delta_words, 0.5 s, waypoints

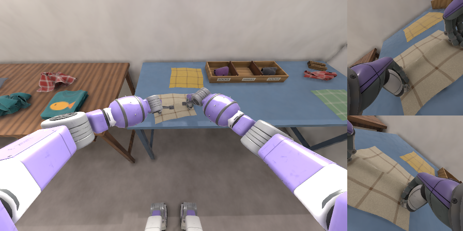R 102 582 488, 0 100 0, -13 0 99, 4, tips 16 40 122, 21 58 125, 4 60 125, -13 62 122. L -88 582 446, 0 100 0, 14 0 -99, 6, tips 16 -39 122, 21 -59 124, 4 -61 124, -13 -62 122. Base. Head 0 54. Camera 600, 0 81 59, 100 0 0

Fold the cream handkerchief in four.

R down 3 tipaway 0 open 10t499493502i500503501m500502501r500500500 L down 2 open 8t499507502i500497501m500500501r500500500 B500500500 E500500
